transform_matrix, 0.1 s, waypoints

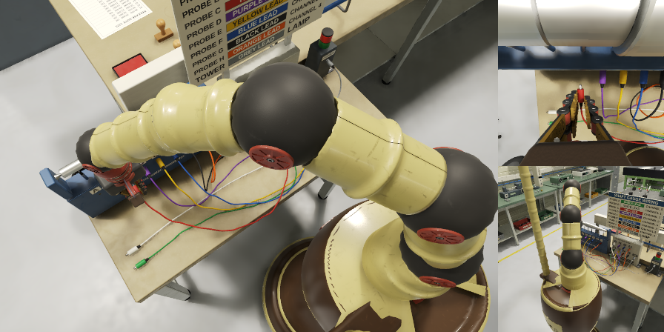R 545 396 132, 5 0 -100, 5 -100 0, 12. Camera 146 345 986, 32 -25 -92, -58 -81 2
matrix: 0.997 0.049 0.053 0.545 0.049 -0.999 0.001 0.396 0.053 0.002 -0.999 0.132; gripper: 0.012

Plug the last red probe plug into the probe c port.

matrix: 0.998 0.014 0.064 0.560 0.014 -1.000 0.000 0.393 0.064 0.001 -0.998 0.125; gripper: 0.000
